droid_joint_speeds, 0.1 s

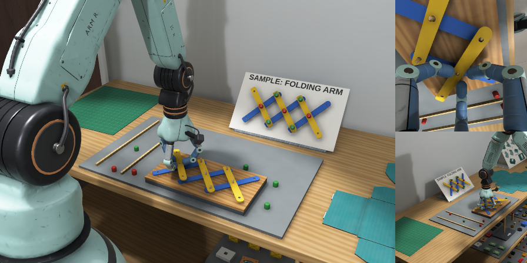R joints -2 32 120 0 21 -128, 402 14 44, 0 0 -100, -64 77 1, 21, tips 0 -20 133, 14 9 132, -15 9 132. Torso joints 292. Base. Camera -335 -472 618, 76 44 -47, 49 -87 -1

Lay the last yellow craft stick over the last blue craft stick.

[0.00, 0.06, 0.00, 0.00, -0.06, 0.00, 0.96, 0.000, 0.000, 0.000, 0.000, 0.000, 0.000, 0.000, 0.000, 0.000, 0.000, 0.000, 0.000, 0.00]
